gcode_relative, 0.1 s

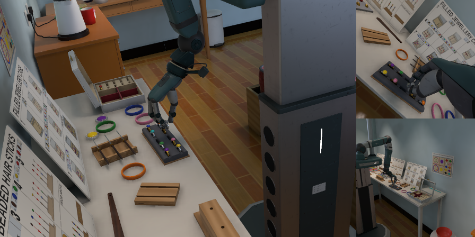R 13 402 79, 0 0 -100, -7 100 0, 7, tips 15 35 125, 24 58 126, 7 58 125. Base. Camera -972 595 615, 86 -20 -47, -29 -95 -14

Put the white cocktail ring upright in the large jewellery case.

G91 G1 X0.0 Y-0.2 Z0.8 A0.0 B0.0 C0.0 S4.5
